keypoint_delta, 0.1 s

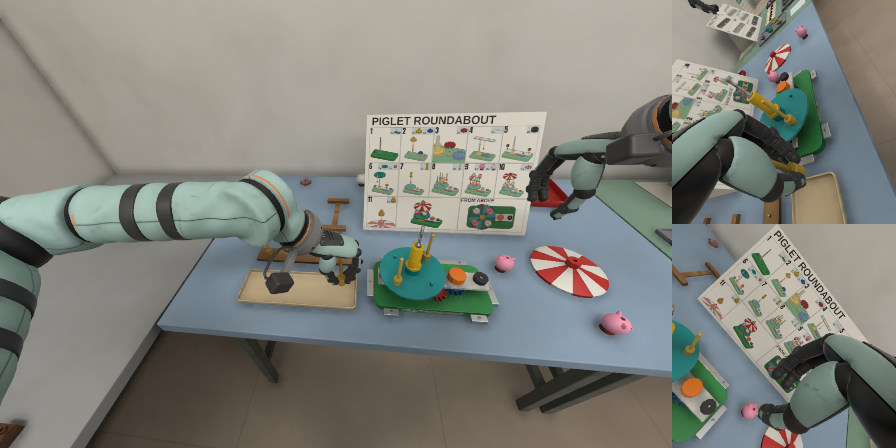R 285 215 268, 0 100 0, 2 0 100, 27, tips 13 19 104, 20 58 105, 5 58 105. L -7 348 249, 0 100 1, -94 0 -35, 8, tips 13 -27 104, 20 -47 105, 5 -49 105. Base. Head 11 26. Camera 469, -3 67 75, 100 5 0

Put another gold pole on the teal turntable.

R500500500t500500500i500500500 L545491478508501504493501496t501491497i499505499m500505498 B500500500
